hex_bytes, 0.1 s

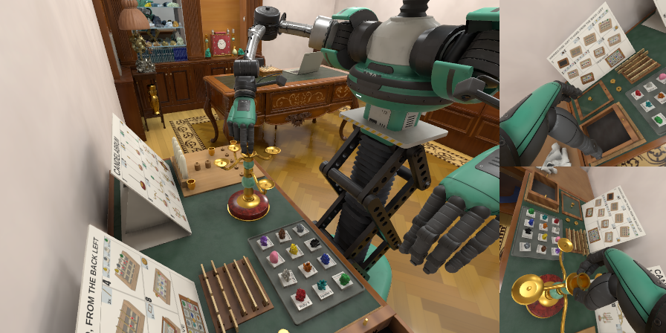R -3 346 660, 1 100 1, -10 1 -100, 22, tips 15 30 124, 23 68 125, 6 67 125, -10 40 58, -21 41 52. L 263 264 242, 0 100 -1, 91 0 41, 96, tips 15 12 123, 21 -106 124, 4 -106 125, -13 -107 122, -28 -104 102. Base. Camera 579, 0 53 85, 100 0 0

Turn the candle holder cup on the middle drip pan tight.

8047FE801802801979EB9800800800800800800800800800800800800800800800800800800800800800000800800800800800800800800800800800800800800800800800800
